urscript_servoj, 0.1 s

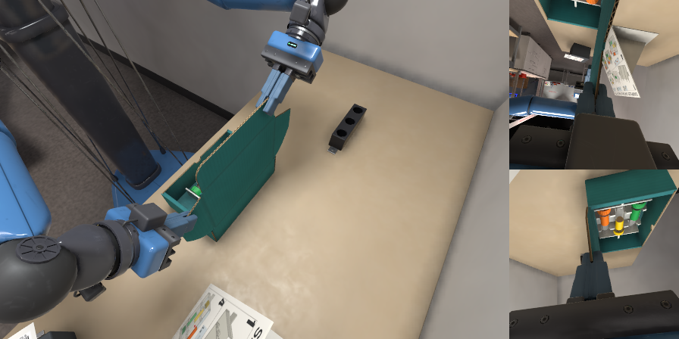R joints 10 29 62 41 -97 -97, 598 -155 200, 0 67 -75, -100 0 -1, 2. L joints 6 28 71 57 -100 94, 598 82 281, 0 -83 -56, 100 0 0, 6. Torso joints 832. Base. Camera 801 -211 617, -34 42 -84, 80 60 -3
servoj([0.1690, 0.5036, 1.0880, 0.7234, -1.6950, -1.6882]) # right
rq_move(250) # right
servoj([0.0979, 0.4872, 1.2380, 0.9921, -1.7399, 1.6440]) # left
rq_move(239) # left
set_torso([0.832])
set_base([0.000, 0.000, 0.0000])

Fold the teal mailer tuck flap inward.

servoj([0.1649, 0.5043, 1.0789, 0.7236, -1.6874, -1.6896]) # right
rq_move(254) # right
servoj([0.0937, 0.4636, 1.2712, 0.9912, -1.7199, 1.6218]) # left
rq_move(254) # left
